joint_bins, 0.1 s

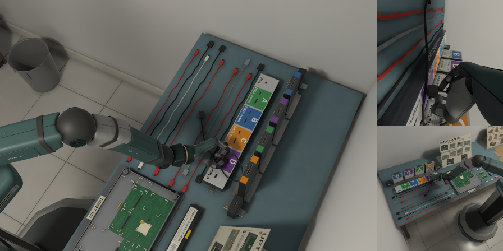R joints 44 79 76 -44 -59, 570 -518 58, 10 -81 -58, 99 0 17, 4, tips 16 33 107, 18 60 109, 6 43 74. Torso joints 769. Base. Camera 98 -796 1431, 34 30 -89, 55 -83 -7

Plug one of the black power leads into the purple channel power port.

128 130 126 128 128 0 128 128 128 129 127 127 128 128 128 128 128 128 128
